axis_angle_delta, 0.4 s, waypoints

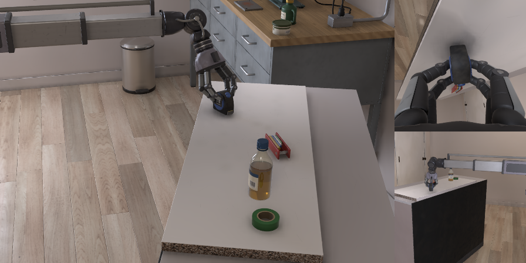R 621 -765 80, -14 -51 -85, 91 -40 9, 27, tips 19 -21 146, 18 21 146, -18 23 146, -18 -20 146. Camera -840 -1549 818, 76 46 -46, 52 -86 1

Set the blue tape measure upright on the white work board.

position: -0.1 -0.2 -0.4; rotation: 0.88 -0.47 0.00 1.4; gripper: 1.3; thumb: 0.0 0.2 -0.1; index: 0.0 -0.2 -0.1; middle: 0.0 -0.2 -0.1; ring: 0.0 0.2 -0.1
